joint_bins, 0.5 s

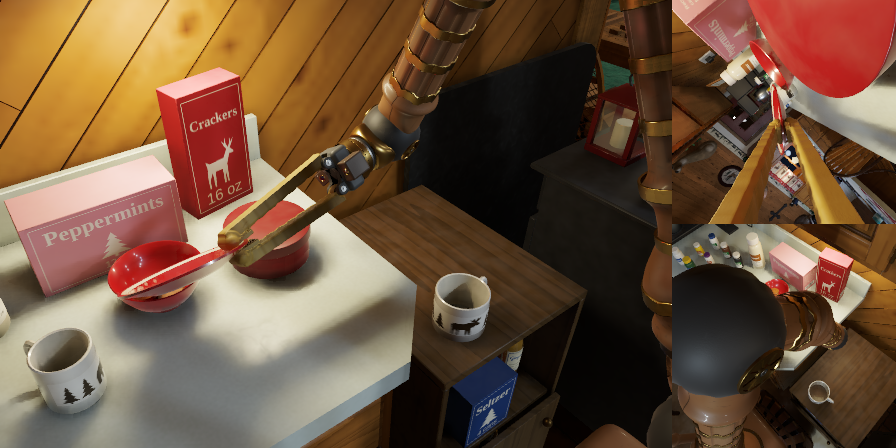R joints -1 21 133 78 85 -31, 553 316 1040, -16 97 -18, -51 -23 -83, 2. Camera -36 563 1536, 66 -46 -59, -58 -81 -1

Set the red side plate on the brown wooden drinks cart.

153 114 145 126 121 79 0
